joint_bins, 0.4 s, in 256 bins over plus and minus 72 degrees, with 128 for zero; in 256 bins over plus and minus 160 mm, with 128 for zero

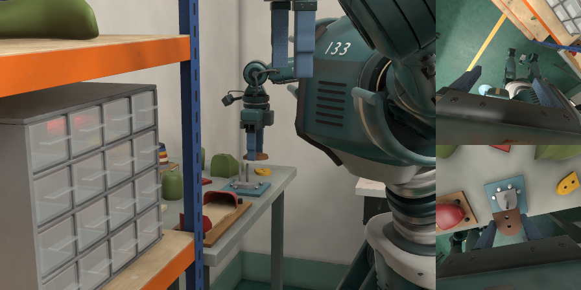R joints 91 134 -100 120 -95 82 14, 134 -554 102, 1 0 -100, -45 -89 0, 53. L joints 125 55 -68 127 -39 113 -92, 225 201 399, 0 -1 -100, 0 -100 1, 110. Torso joints 383. Base. Camera 394 908 460, -11 -97 -22, -99 11 -1

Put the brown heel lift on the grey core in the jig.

128 130 127 127 128 127 126 93 128 128 128 128 128 128 128 255 128 128 128 128
